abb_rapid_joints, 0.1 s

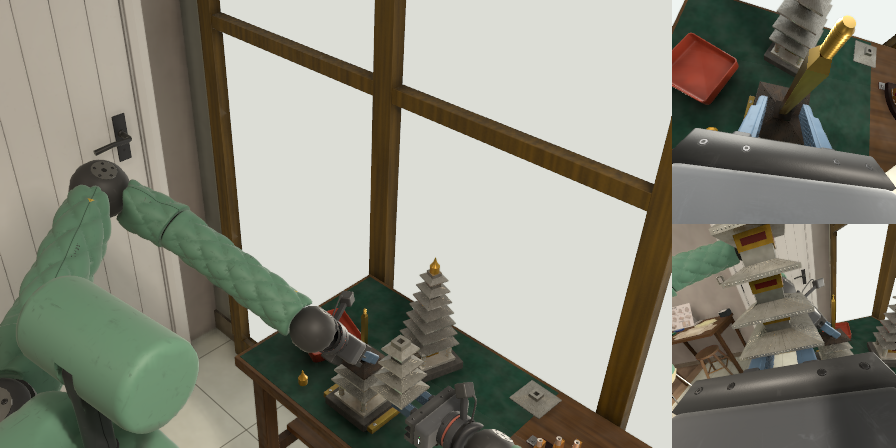R joints 98 80 -115 138 -153 -19 -131, 546 -172 300, 28 96 0, 96 -28 0, 25. L joints 103 31 -117 122 41 -62 95, 736 -9 157, 66 -18 -73, -27 -96 0, 46. Torso joints 645. Camera -350 -586 1314, 71 42 -56, 51 -86 -1
T_ROB_R: MoveAbsJ [98.5,79.9,-114.7,138.3,-152.6,-18.7,-130.7], vmax, fine, tool0;
T_ROB_R: g_MoveTo 25.4;
T_ROB_L: MoveAbsJ [103.2,30.8,-116.6,122.0,41.4,-62.5,94.6], vmax, fine, tool0;
T_ROB_L: g_MoveTo 46.0;
Set_torso [645.0];

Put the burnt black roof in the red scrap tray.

T_ROB_R: MoveAbsJ [98.5,79.9,-114.7,138.2,-152.6,-18.7,-130.7], vmax, fine, tool0;
T_ROB_R: g_MoveTo 15.7;
T_ROB_L: MoveAbsJ [103.3,30.8,-116.6,122.1,41.5,-62.5,94.6], vmax, fine, tool0;
T_ROB_L: g_MoveTo 15.0;
